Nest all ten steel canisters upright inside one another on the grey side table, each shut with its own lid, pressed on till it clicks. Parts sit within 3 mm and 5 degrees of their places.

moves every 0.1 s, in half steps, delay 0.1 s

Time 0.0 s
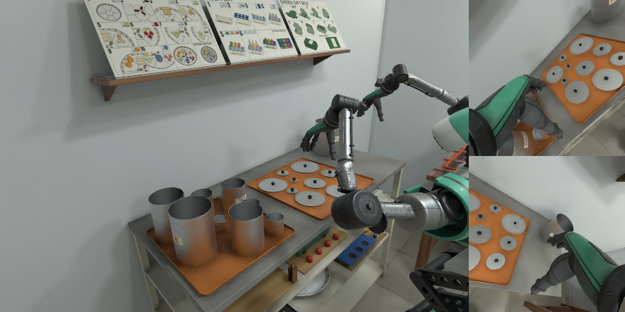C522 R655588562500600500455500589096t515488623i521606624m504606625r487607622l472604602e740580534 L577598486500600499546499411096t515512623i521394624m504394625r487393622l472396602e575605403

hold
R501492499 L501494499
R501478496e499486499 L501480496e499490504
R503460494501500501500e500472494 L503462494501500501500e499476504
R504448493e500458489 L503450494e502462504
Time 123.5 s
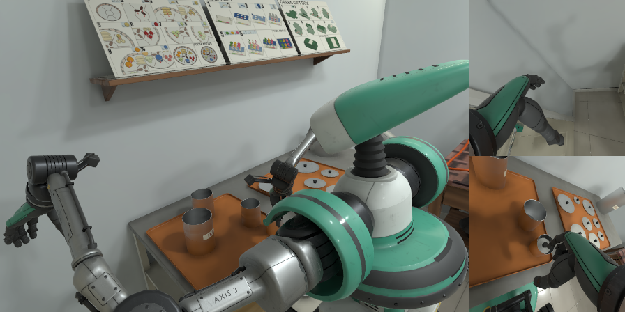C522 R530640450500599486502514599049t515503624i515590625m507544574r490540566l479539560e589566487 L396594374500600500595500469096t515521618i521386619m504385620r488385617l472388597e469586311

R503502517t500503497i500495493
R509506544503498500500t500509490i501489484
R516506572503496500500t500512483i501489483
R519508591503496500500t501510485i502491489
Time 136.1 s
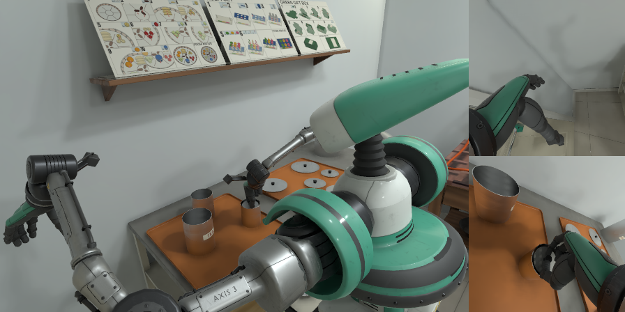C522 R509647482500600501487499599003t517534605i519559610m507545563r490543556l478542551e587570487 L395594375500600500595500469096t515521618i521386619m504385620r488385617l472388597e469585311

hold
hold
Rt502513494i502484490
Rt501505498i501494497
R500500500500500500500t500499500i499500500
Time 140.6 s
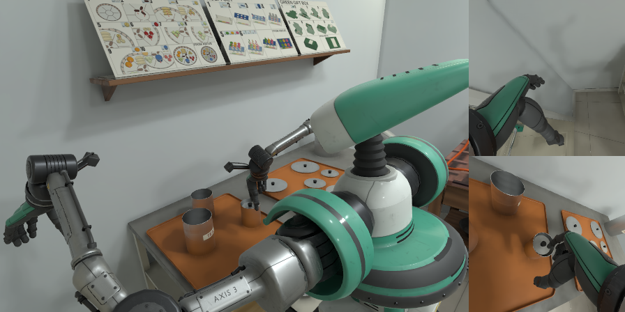C522 R512635469502599487488513598049t515503624i515591625m507543574r491540566l479539560e590565487 L396594374500600500595500469096t515521618i521386619m504385620r488385617l472388597e469585311

R504500504t500501499i500497496
R526504519t500505494i500491488
R554508536t501511486i501488483
R576510551503500500500t501511484i502490487
R587512562504502501500t501509488i502491494
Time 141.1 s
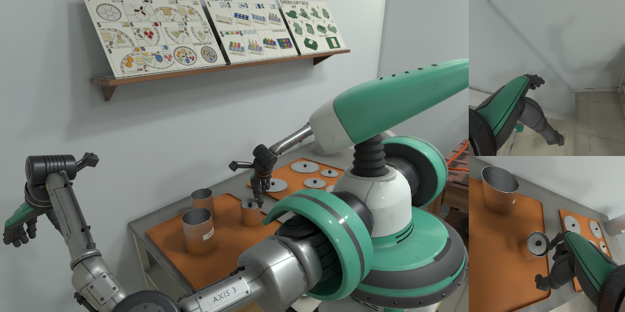C522 R518636473502599487487513598037t516509619i515580614m507543574r491540566l479539560e596566489 L395594374500600500595500469096t515521618i521386619m504385620r488385617l472388597e469585311

R592514563504502501500t501511494i501491498
R590514562i500494500e608510504
R590514562504502498500t500504499i500496500
R590512562
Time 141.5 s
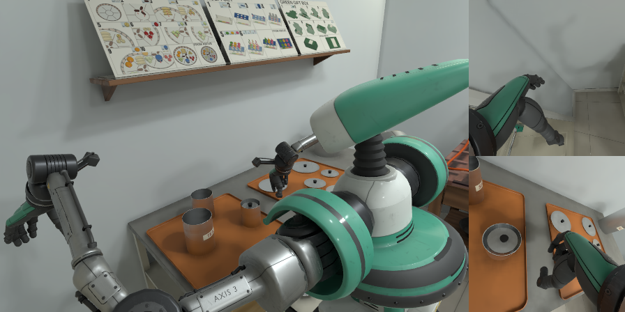C522 R537639486501599489488511599019t517522607i517570608m507543574r491540566l479539560e619569493 L396594375500600500595500469096t515521618i521386619m504385620r488385617l472388597e469585311

R592512563504502498500t500499500
R592514563506500500500t500501500
R592514563506500500500t500499500i500498499
R592514563504502498500t500503499i501496498m500500498r500501499l500501499
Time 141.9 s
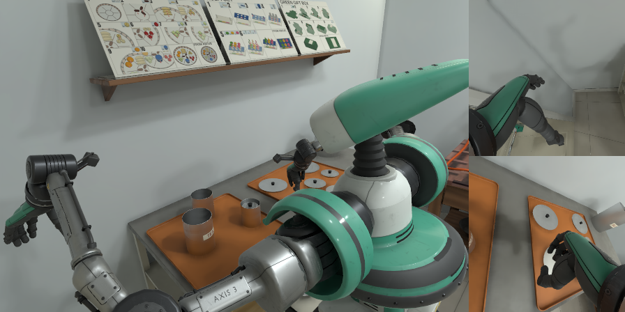C522 R557642500501600492489508599018t517523607i517568608m507543574r491540566l479539560e644576489 L396594374500600500595500469096t515521618i521386619m504385620r488385617l472388597e469585311

R589512563503502500500t500501500i500499500m499500500r500501500l500501500
R589514563504502501500t501502500i500502500
R592514563506502500500t500501500m500500501l500500501
R592514563504502498500t500501500
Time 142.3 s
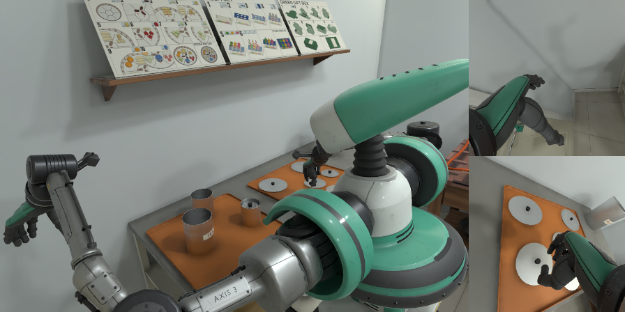C522 R577645514500600495490505599015t517525606i517567607m506543574r491541566l479540559e664587477 L396594374500600500595500469096t515521618i521386619m504385620r488385617l472388597e469585311

R592512563504502498500e547540440
R592512563506502500500
R590512562
R592514563504502501500
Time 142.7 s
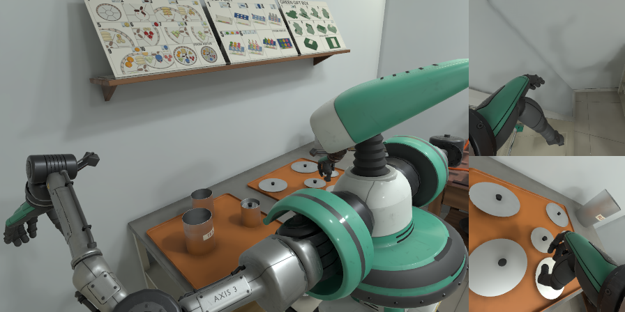C522 R597648528500600498491502600015t517526606i517568607m506543574r491541566l479539560e675595464 L396594374500600500595500469096t515521618i521386619m504385620r488385617l472388597e469585311

R590514562e517524464
R590514562506502500500
R589516563
R584524559506500500500e505504488
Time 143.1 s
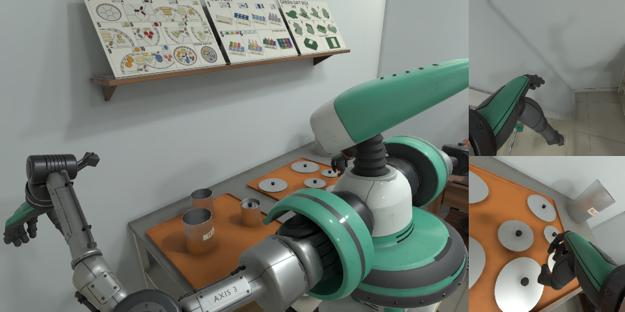C522 R617651542500600500492500600015t517526606i517568607m506543574r491541566l479539560e679600456 L396594374500600500595500469096t515521618i521386619m504385620r488385617l472388597e469585311

R565532544e501504496
R539536528503502500500e499504501
R518526513
hold
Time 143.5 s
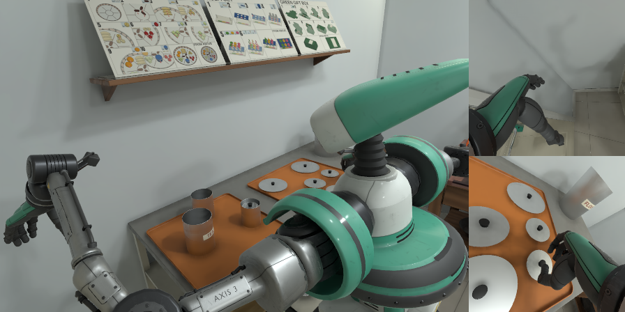C522 R631658552500600502492498600015t517526606i517568607m506543574r491541566l479539560e679600455 L396594374500600500595500469096t515521618i521386619m504385620r488385617l472388597e469585311

hold
hold
R503516494t500503500i500498500
R505530491t500505500i500496500
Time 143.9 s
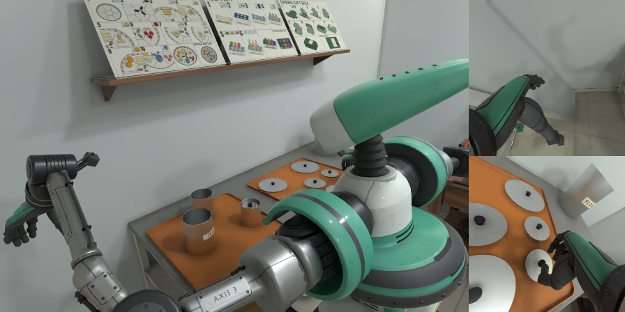C522 R632659552500600502492498600015t517526606i517568607m506543574r491541566l479539560e679600455 L396594374500600500595500469096t515521618i521386619m504385620r488385617l472388597e469585311

R504528496e501488501
R501516499i500496501e500484506
R499506499i500496500
Rt500501500i500495500
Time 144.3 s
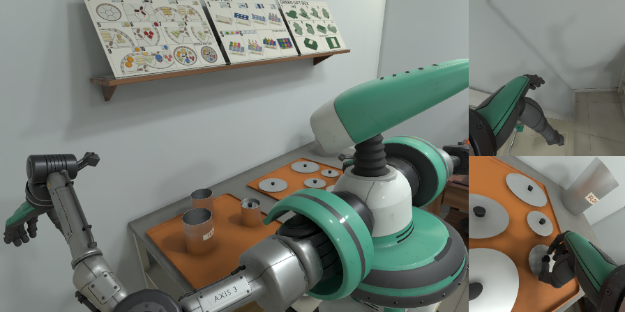C522 R633664551500600502492498600008t517531606i518565608m506543574r491541566l479539560e680598455 L396594374500600500595500469096t515521618i521386619m504385620r488385617l472388597e469585311

Rt501502500i501495500
Rt500503500i500495500
Rt500500499i500499499l500500499
Rt500503498i501496497m500500498r500500498l500500498
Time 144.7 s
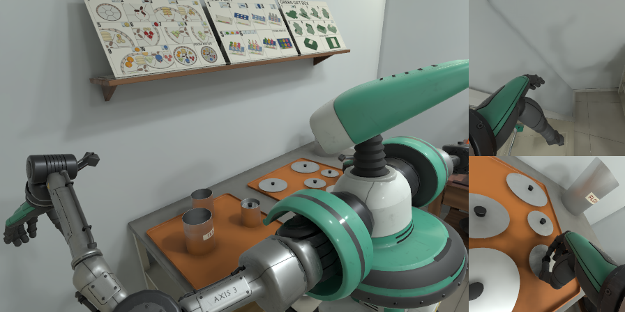C522 R633665551500600503492497600005t517532607i518560609m506543574r491541566l479539560e680598455 L396594374500600500595500469096t515521618i521386619m504385620r488385617l472388597e469585311

Rt501506497i501494496m500500497r499500497l501500497
Rt501507497m500500497
R500494500t501508497i501493497m500500497r500500497l501501497
R493472496500498500500m500500497r500500497
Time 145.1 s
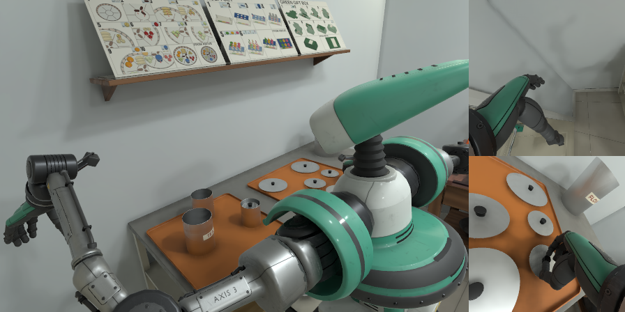C522 R633665551500600502492498600004t518533606i518559607m507543571r490541563l479540557e680598455 L396594374500600500595500469096t515521618i521386619m504385620r488385617l472388597e469585311

R483450489500494500500m500500497l500500498
R458444475500490500500m500500497r500500497l500500498
R430454460500488500500m500500497l500500498e501506496
R416466452500488500500
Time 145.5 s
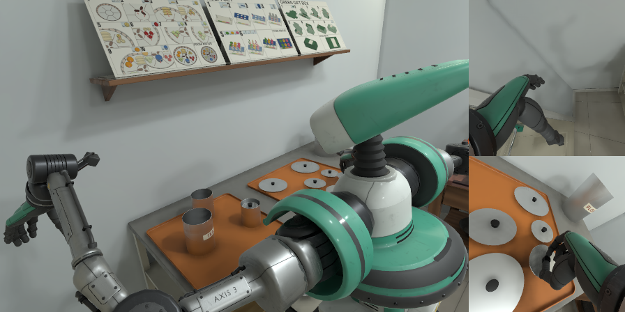C522 R626655547500600503487497599003t518533606i518559607m507543567r490541560l479540554e680598454 L396594374500600500595500469096t515521618i521386619m504385620r488385617l472388597e469585311

R412476451500486500500i502492497m500500497r500501498l500501498
R410484450499486499500
R410484450500486500500e486490527
R409484448499486501500m500501499r500501498l500501499e481494532
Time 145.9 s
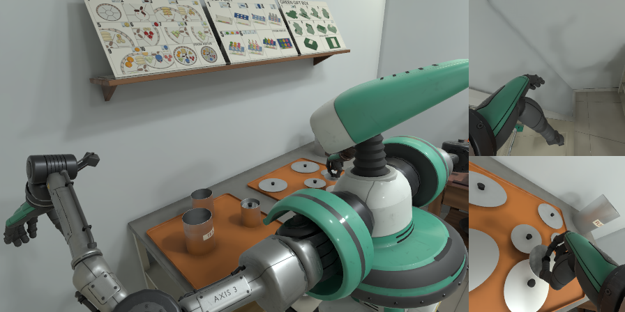C522 R606650536500600503477497597003t518533606i519559608m507543564r490541557l478541552e679597457 L396594374500600500595500469096t515521618i521386619m504385620r488385617l472388597e469585311

R410484450499486501500
R410484450500486500500
R409486448500486500500
R409484448499486501500
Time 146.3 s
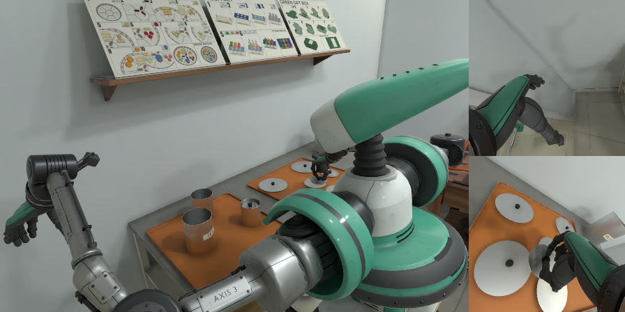C522 R586646525499600503467497594003t518533606i519559608m507544563r490542556l478542551e674594465 L396594374500600500595500469096t515521618i521386619m504385620r488385617l472388597e469585311

R410484450499486501500
R410484450500486500500
R410484450500488500500
R409484448499486501500e429460554
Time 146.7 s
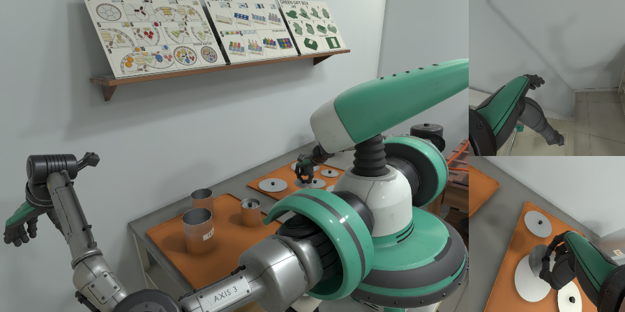C522 R567643514499600503458497590003t518533606i519559608m507544563r490542556l478542551e664587477 L396594374500600500595500469096t515521618i521386619m504385620r488385617l472388597e469585311

R409486448497486500500e423456551
R410484450500486500500e417458543
R412486448500486500500
R410482450499486501500
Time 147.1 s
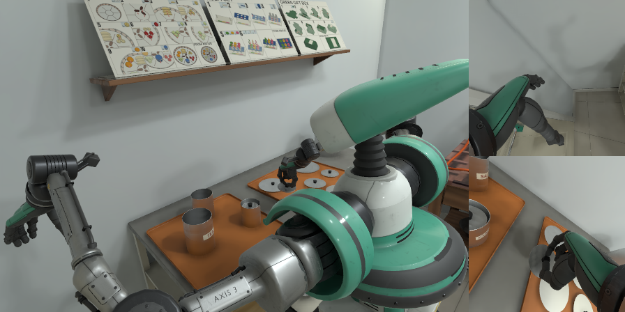C522 R547640503499600503448497586003t518533606i519559608m507544563r490542556l478542551e647578488 L396594374500600500595500469096t515521618i521386619m504385620r488385617l472388597e469585311

R412484448499486501500
R412484448500486500500
R410486450500486500500
R409490448499486501500e405478502
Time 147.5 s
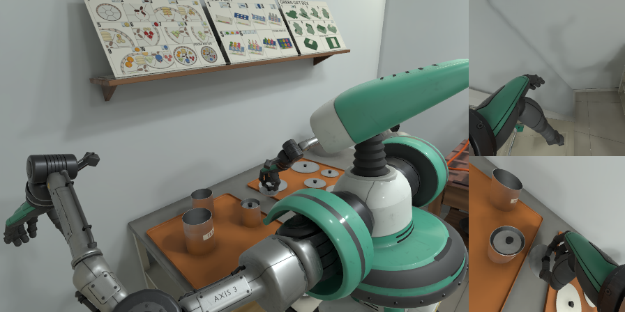C522 R527637492499600502440498580003t518533606i519559608m507544563r490542556l478542551e626572493 L396594374500600500595500469096t515521618i521386619m504385620r488385617l472388597e469585311

R415494451500488503500
R436510463500490503500
R461524477
R484518491501496501500
